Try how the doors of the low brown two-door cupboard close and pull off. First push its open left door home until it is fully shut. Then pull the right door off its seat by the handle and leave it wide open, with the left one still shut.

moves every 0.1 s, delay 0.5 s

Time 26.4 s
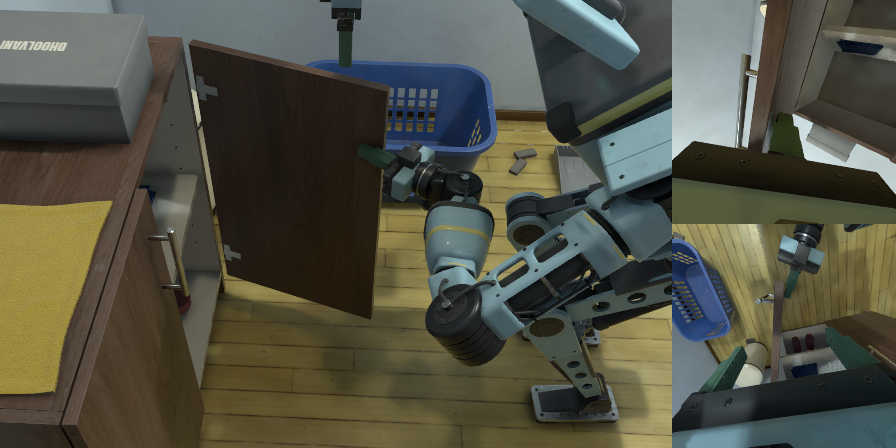C548 R505685520500600501494501400110e548650580 L513743516419502559441500419000e549732408

L504500525500506500500e496497517
L503500523500506500500
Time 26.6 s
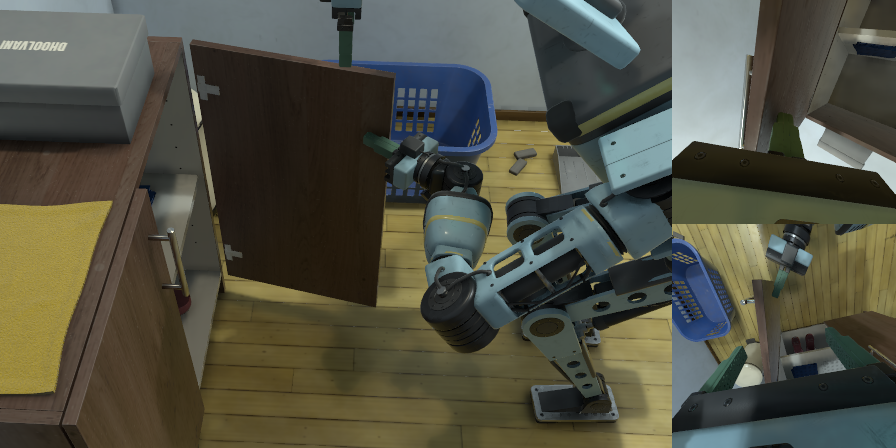C548 R505686520500600501494501400110e548650580 L516743525423501564436500423000e548733415

L502500517500504500500
L501500508500502500500
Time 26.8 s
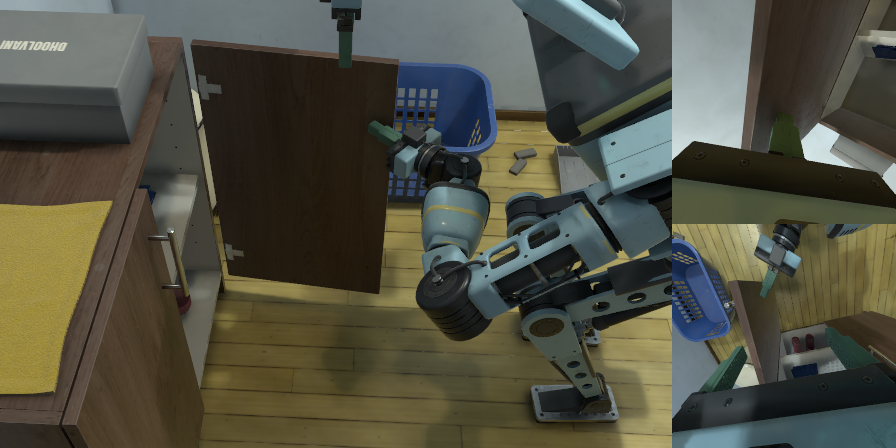C548 R505686520500600501494501400110e548650580 L518743533428501569431500428000e546733420

hold
hold
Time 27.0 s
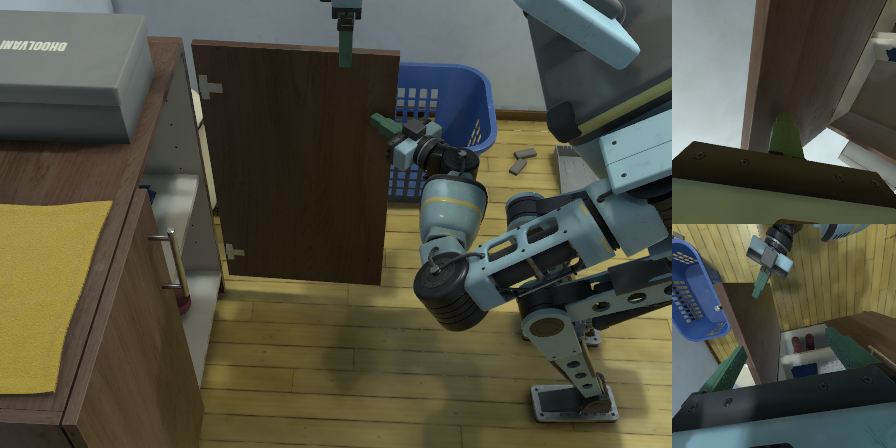C548 R505686520500600501494501400110e548650580 L520743539431502572428500431000e546732424

hold
L504499488
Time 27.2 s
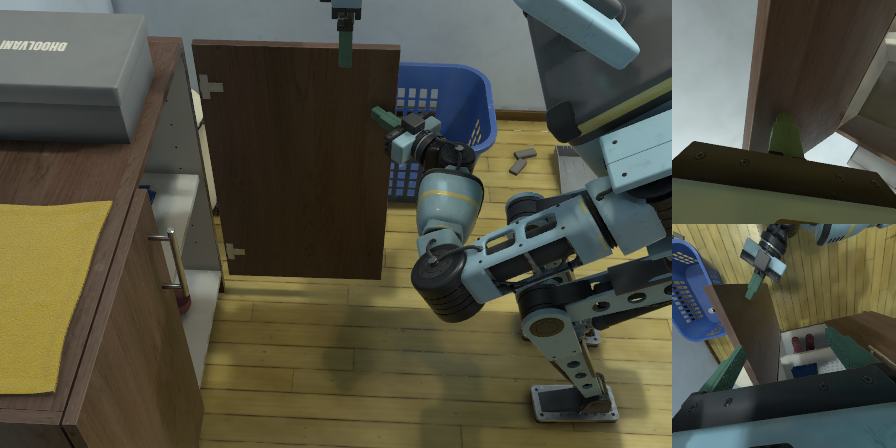C548 R505686520500600501494501400110e548650580 L520743544434502575425500434000e545732427

L509499475500500500540e501499476
L513500464500500500540e503498466
